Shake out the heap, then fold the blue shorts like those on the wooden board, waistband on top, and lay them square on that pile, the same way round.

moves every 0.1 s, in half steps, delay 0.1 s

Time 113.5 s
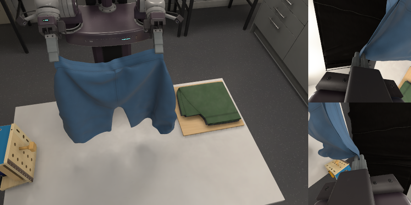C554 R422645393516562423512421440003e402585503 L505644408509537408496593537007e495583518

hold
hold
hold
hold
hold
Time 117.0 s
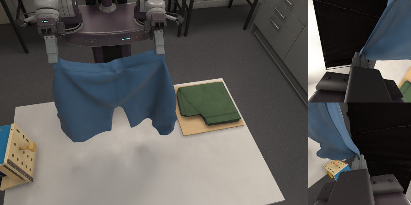C554 R422645389515559420511419442003e403584498 L507644405512538408495593537007e495583513

R501496452472502496500 L516498458e506498454
R502492458469500494500 L513498461
R501492476477500495500 L509498479
L503498496
hold
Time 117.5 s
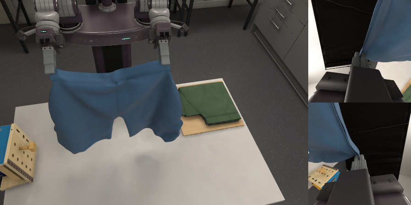C554 R423644379516541410507409459003e404585491 L511644395512538408495593538007e497583505

hold
hold
hold
hold
L500498502
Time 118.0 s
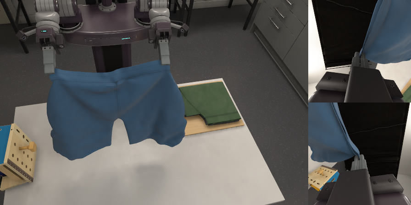C554 R423644379516541410507409460003e404585491 L511644395512538408495593537007e497583505

hold
hold
hold
hold
hold
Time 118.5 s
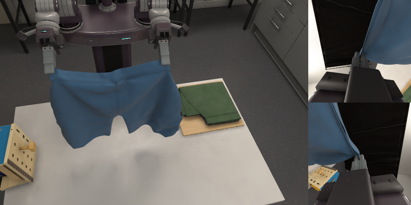C554 R423644379516541410507409460003e404585491 L511644395512538408495593537007e497583505

R497408506472500496500 L499408504476500497500
R500350498454500494500 L500350498462500495500
R509482449490500499500e511488435 L509484451494500499500e496494528
R518628404528500504500e515492409 L518630404528500504500e521530351
R508550459508500501500 L508546461506500501500
